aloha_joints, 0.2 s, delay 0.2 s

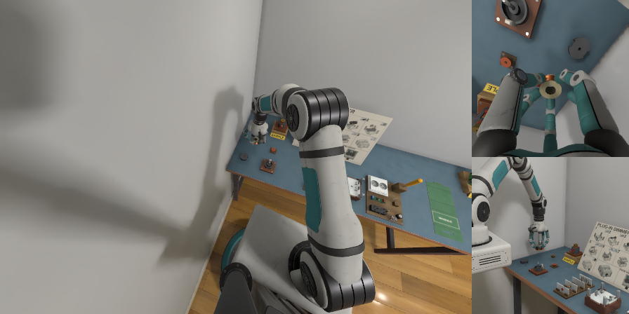R joints -36 51 85 0 44 -30, 555 358 954, 0 0 -100, 41 91 0, 45, tips 0 -27 147, 24 -8 148, 24 33 147, -14 19 147, -23 -8 147. Torso joints 810. Base. Camera 3 218 1738, 44 21 -87, 43 -90 0
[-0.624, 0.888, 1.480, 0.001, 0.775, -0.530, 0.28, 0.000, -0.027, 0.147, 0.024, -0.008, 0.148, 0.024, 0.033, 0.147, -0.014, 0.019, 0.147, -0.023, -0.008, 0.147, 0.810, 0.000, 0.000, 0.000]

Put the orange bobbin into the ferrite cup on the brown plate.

[-0.591, 0.779, 1.664, 0.015, 0.698, -0.345, 0.19, 0.000, -0.027, 0.147, 0.013, -0.004, 0.143, 0.024, 0.033, 0.147, -0.007, 0.011, 0.142, -0.017, -0.006, 0.144, 0.810, 0.000, 0.000, 0.000]
